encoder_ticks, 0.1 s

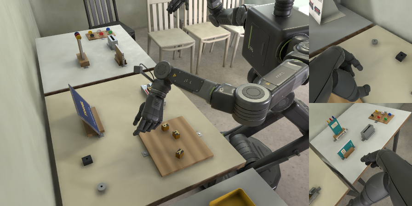R joints 12 68 49 130 -95 102 -87, 366 -382 290, 40 63 -66, 68 -69 -25, 96, tips 15 -12 123, 21 106 124, 4 106 125, -13 107 122, -28 104 102. L joints 91 35 -89 87 39 -98 147, 648 267 92, 54 -3 -84, -6 -100 0, 21, tips 15 -22 124, 16 -72 126, 7 -43 74, -10 -40 66, -22 -39 60. Torso joints 218. Base. Camera 665 871 694, -11 -77 -63, -99 14 0
2182,2817,2602,3525,964,3205,1061,96,15,-12,123,21,106,124,4,106,125,-13,107,122,-28,104,102,3079,2447,1036,3035,2487,936,3726,21,15,-22,124,16,-72,126,7,-43,74,-10,-40,66,-22,-39,60,218,0,0,2048

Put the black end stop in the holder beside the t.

2182,2816,2601,3525,964,3204,1061,96,15,-12,123,21,106,124,4,106,125,-13,107,122,-28,104,102,3072,2433,1052,2942,2484,910,3748,21,15,-22,124,15,-72,126,7,-43,74,-10,-40,65,-21,-39,60,218,0,0,2048
